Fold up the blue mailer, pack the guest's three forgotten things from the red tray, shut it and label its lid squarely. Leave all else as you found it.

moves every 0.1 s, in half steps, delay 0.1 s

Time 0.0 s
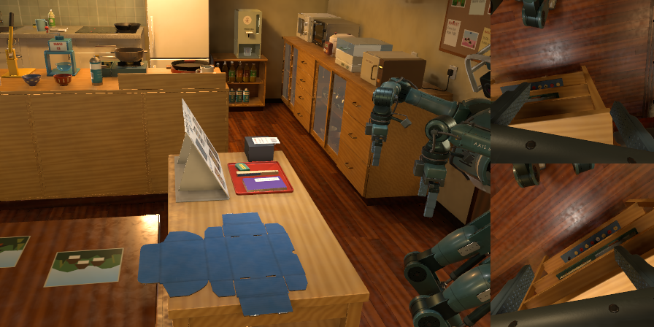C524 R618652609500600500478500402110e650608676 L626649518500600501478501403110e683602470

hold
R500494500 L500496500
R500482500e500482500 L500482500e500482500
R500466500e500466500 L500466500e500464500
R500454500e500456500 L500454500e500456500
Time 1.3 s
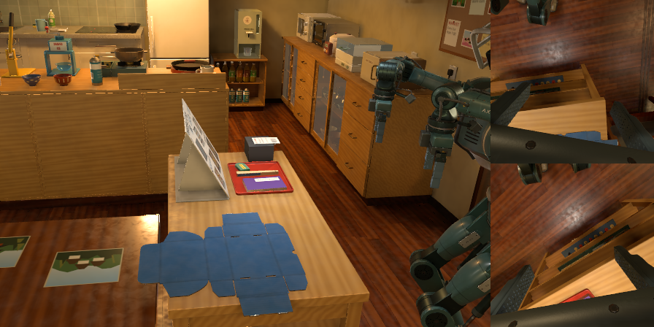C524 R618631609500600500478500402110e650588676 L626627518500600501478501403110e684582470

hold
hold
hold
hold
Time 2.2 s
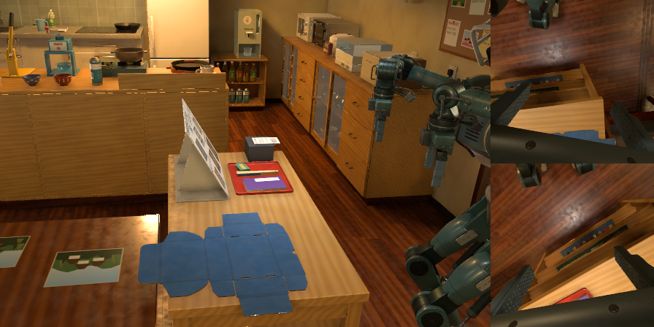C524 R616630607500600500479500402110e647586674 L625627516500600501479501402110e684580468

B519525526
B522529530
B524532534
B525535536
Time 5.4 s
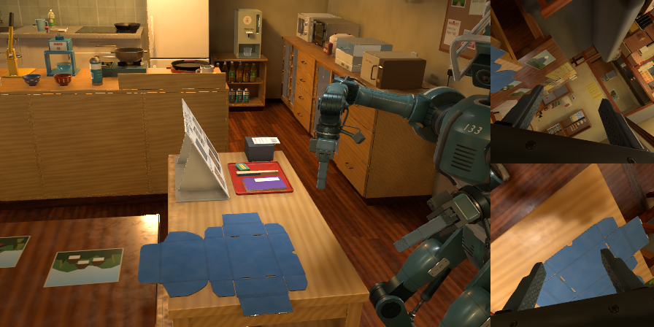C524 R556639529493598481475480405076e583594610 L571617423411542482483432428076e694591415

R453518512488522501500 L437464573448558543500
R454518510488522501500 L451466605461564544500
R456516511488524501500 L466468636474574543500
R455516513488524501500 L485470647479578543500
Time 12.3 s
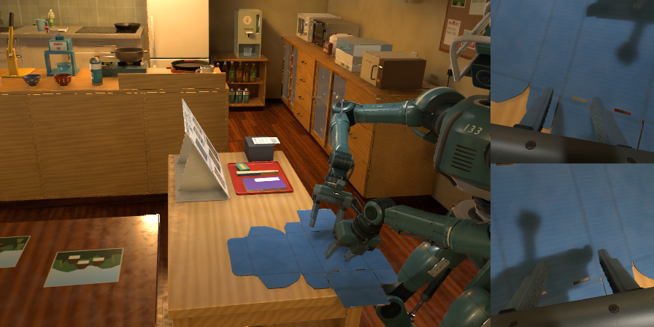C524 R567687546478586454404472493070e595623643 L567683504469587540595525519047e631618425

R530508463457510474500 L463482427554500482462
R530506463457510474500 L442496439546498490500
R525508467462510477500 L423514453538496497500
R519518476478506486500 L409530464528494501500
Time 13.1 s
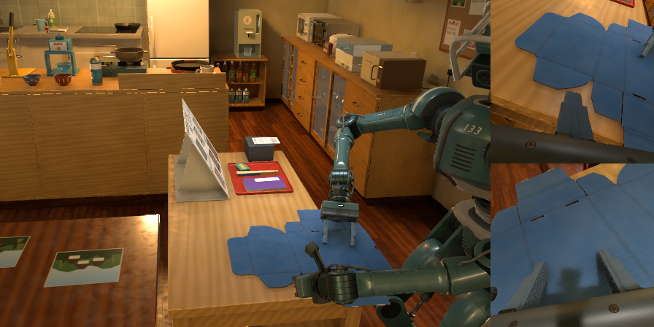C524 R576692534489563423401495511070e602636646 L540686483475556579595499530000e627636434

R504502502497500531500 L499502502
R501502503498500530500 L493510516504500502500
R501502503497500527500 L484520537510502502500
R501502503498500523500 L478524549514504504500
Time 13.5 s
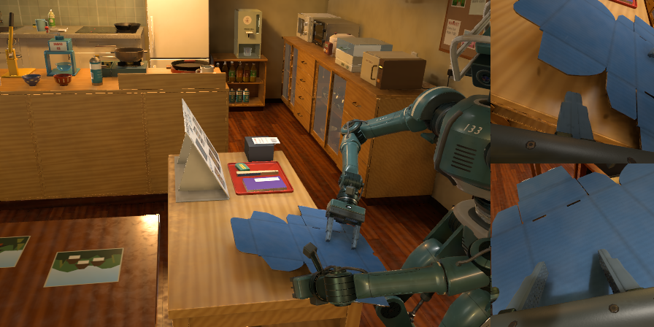C524 R577691534475556421404473511070e608644648 L539686484474555580595500531000e626636436

R501502503500502520500 L477522551513504506500
R499502502499502513500 L480520550509504504500
L480520550508504501500
L485514535506502501500
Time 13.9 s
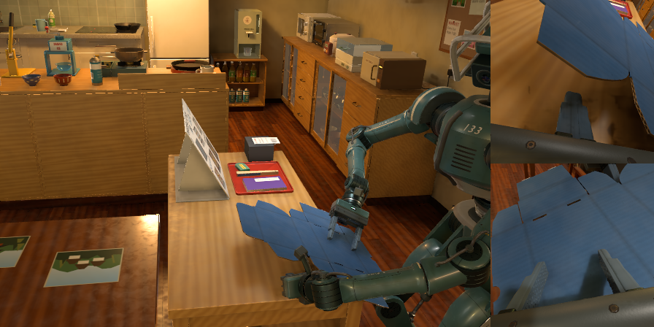C524 R578691534468551420409461512070e614649649 L535691495475546585596500528000e620642446

R497502501502500501500
L500500500
hold
hold
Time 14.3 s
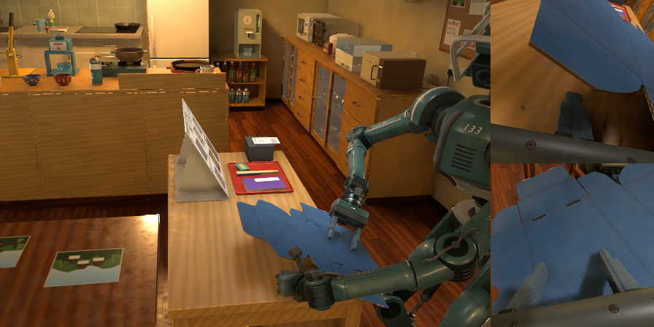C524 R578691534468551420409461512070e614649650 L533693500476544587596500527000e617643451

R497504503508510486500
R496506505516522470500 L500498500
R493508506520528459500 L500496500
R492510508522528455500 L500494500502502501500
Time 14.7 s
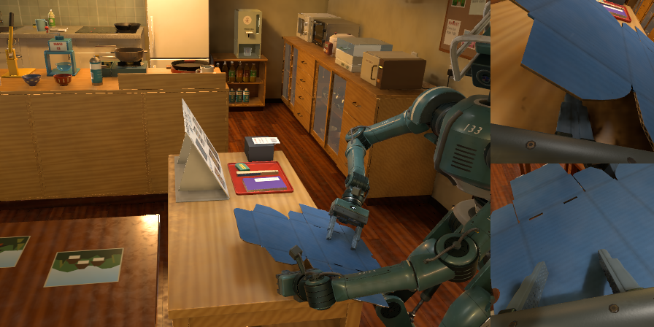C524 R577691534468558425406470517070e612649648 L533693500476544587596500527000e617643451

R493516506520524459500 L500494500
R497526507513518466500 L500490500
R499528508507512479500 L510470502504502502500
L520448504507504503500
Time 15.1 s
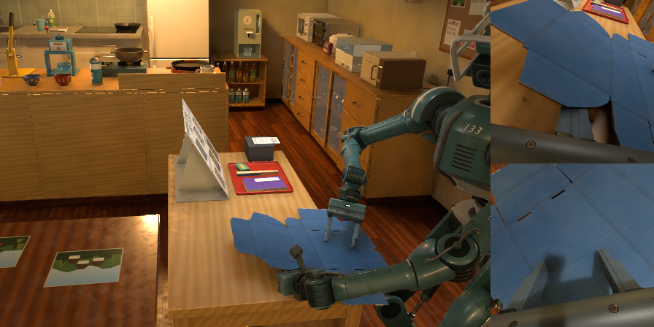C524 R576692535476575438405495530070e606648642 L533691500477543587597500526000e618643450

R500526509505504493500 L535440505512506503500
L551440507513506501500
L567448512513508501500e557490440
L578460517512508503500
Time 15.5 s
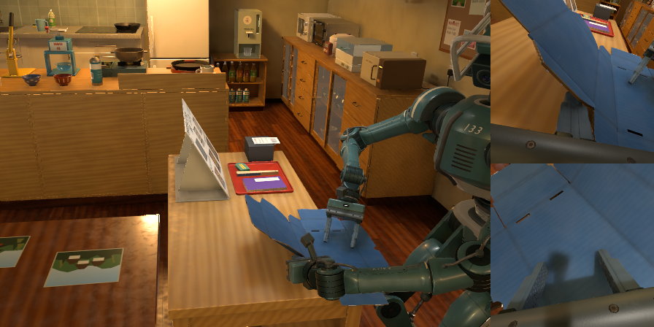C524 R576692535477575438405497532070e606648642 L541679500478536591597500523000e625641440

L580478518510508502500
L575494518506508501500
L562504514503508499500
L547510512
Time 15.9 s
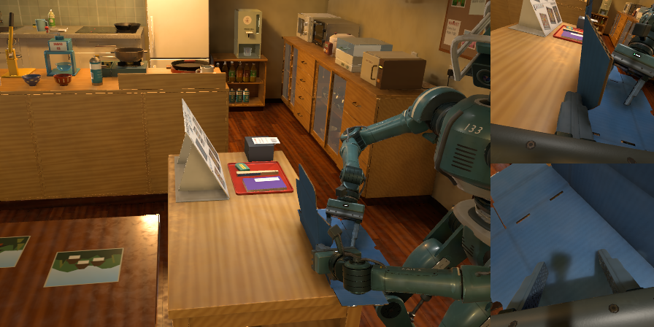C524 R576692535478575438405498532070e606648642 L557672503481529594598501519000e638641429

L526510509
L508508506499504497500
L474502499498502499500
L442500494500496500500
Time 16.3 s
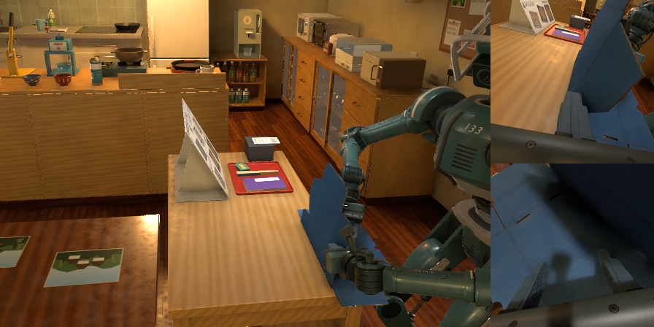C524 R576692535478575438405499532070e606648642 L563673504484529594599500517000e642641427

L416510491496494498500
L405524487490494498500
L412536476486492496500
L428544464486492496500
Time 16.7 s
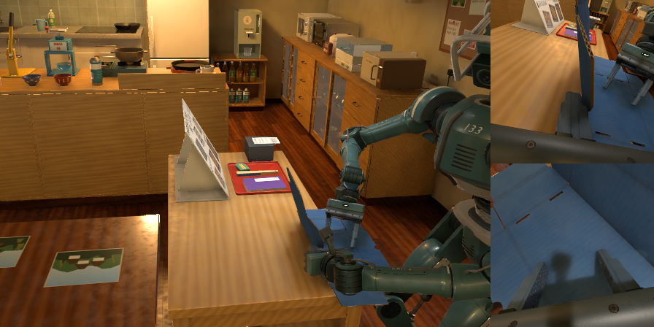C524 R576692535478575438405499532070e606648642 L548675502481532593598500520000e630641435

L453546444490494498500
L473542431494496499500
L490526449
L495510481
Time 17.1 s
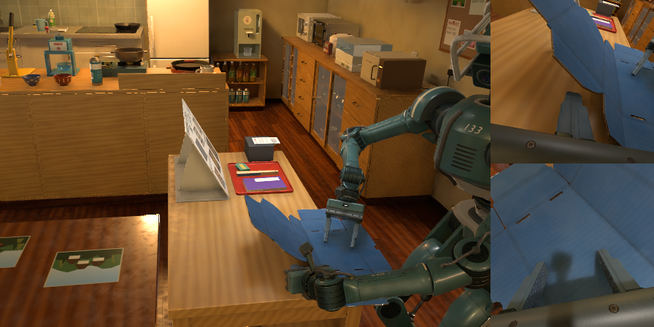C524 R576692535478575438405499532070e606648642 L537684491478539589597500524000e622641444

hold
hold
hold
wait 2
L499504502
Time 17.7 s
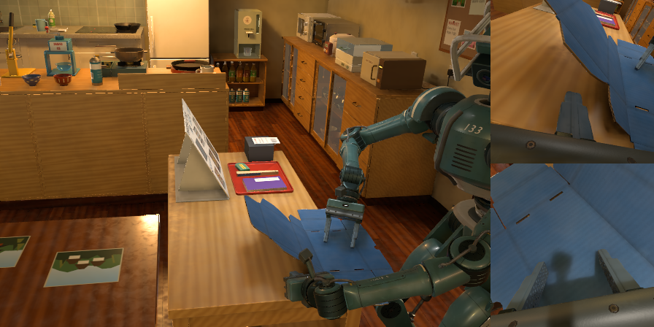C524 R576692535478575438405499532070e606648642 L537685488478539589597500524000e621641444

hold
L497502501
hold
hold
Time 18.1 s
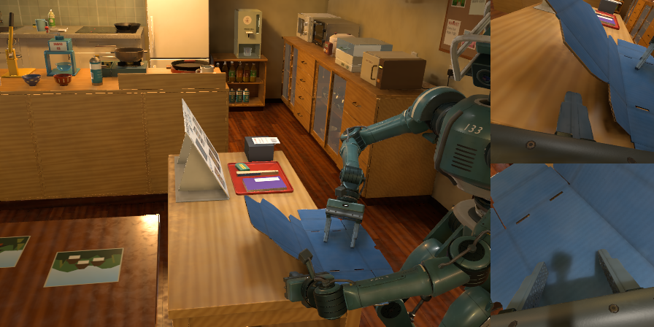C524 R576692535478575438405499532070e606648642 L537685488478539589597500524000e621641445

R499510506504498500500 L529480489493502497540
R498496505503494499500 L560460478485506495540e561464416
R494488504502486501500 L578454478480506496540
R489486504502476501500 L586456492475508498540
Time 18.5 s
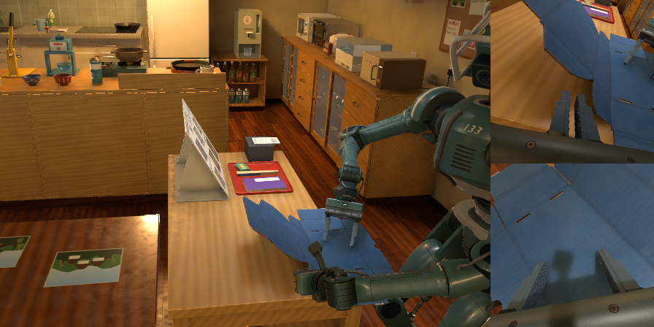C524 R576691535481576438404500529070e606647642 L545680485481547586598500522013e627637436

R484492511503468499500 L594466509470508500540
R483498514503464499500 L599484533465508500540
R485502515503464499500 L597498554462506503540
R485502515503462499500 L594506564459506504540
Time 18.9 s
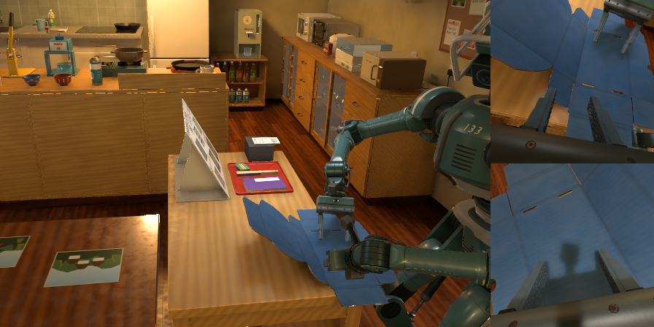C524 R573690538496577436400500506070e602641643 L565674489484566573598505516049e642627421

R488506512503468499500 L591514566459504504540
R493512506 L583528570456498505540
R499520502 L575538573455496504539
R502526501 L570542575454494506500
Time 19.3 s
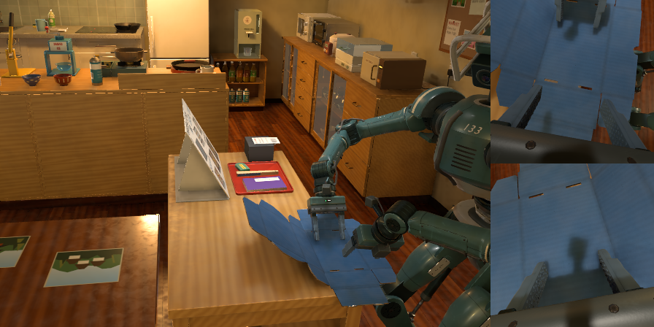C524 R571692540508578437401500488070e600640641 L584678503481586548598515513085e645620418

R502526501 L566546573453492508500
L564546572455490508500
L542548558460490517500
L501556531468490532500e437548584
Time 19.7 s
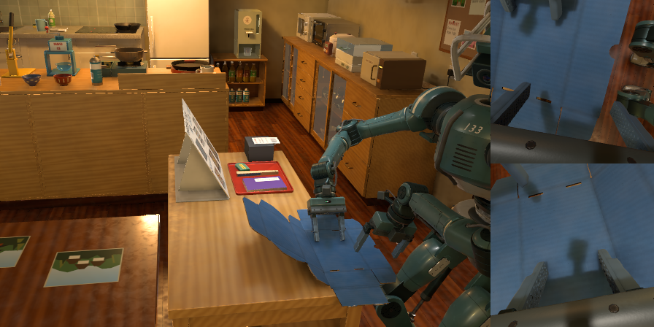C524 R570692540507577436401500488070e601641641 L599687519472595516596527511110e626626432

Re497500497 L468558508479492539500e469542556
L452552499486496536500e490536533
R502526501 L456532496493498525500e497520516
L476498496
